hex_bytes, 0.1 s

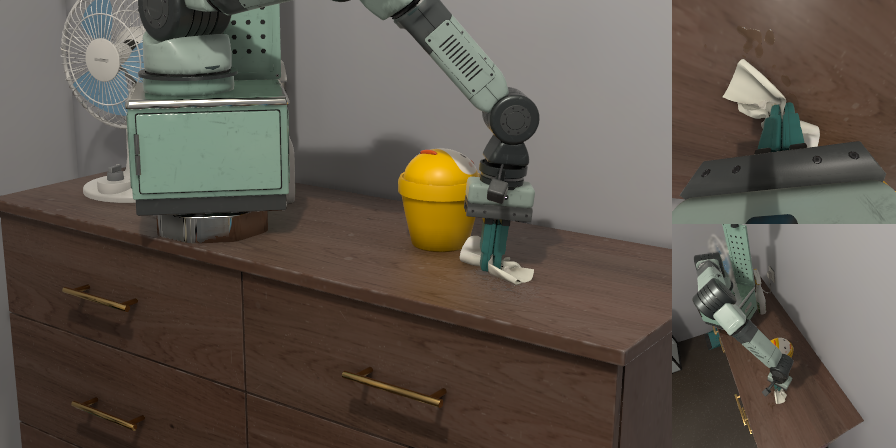R 227 497 1584, -10 100 3, -99 -10 3, 6. Camera 511, 0 27 96, 100 1 0

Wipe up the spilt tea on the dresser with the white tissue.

8B57C27F4800800800FB9
